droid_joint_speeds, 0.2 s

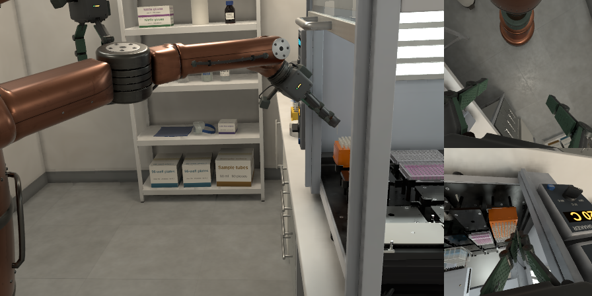R joints 107 1 118 37 68 45 -165, 963 -220 190, 65 -32 -69, 44 90 0, 5. L joints 121 65 -86 89 -59 100 -129, 504 153 349, 0 0 -100, 0 100 0, 138. Torso joints 362. Camera 22 -922 498, 60 74 -31, 76 -64 -5

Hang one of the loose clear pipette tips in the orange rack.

[-0.09, 0.09, -0.08, -0.21, -0.01, 0.03, 0.11, 0.95, 0.00, -0.01, 0.00, -0.01, 0.00, 0.00, 0.00, 0.00, 0.000]
